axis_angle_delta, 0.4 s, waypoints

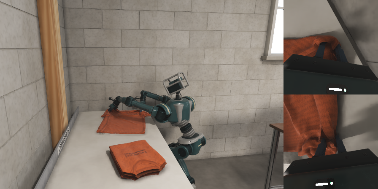R 458 87 819, -3 28 -96, 73 -65 -21, 32. L 709 331 821, 65 19 -74, 29 -96 0, 33. Base. Camera -1072 1607 1527, 69 -69 -23, -71 -71 0

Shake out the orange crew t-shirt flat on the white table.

right position: 0.7 -0.5 1.1; rotation: -0.81 -0.57 -0.16 2.8; gripper: 3.9
left position: -0.1 -0.2 1.6; gripper: 3.8
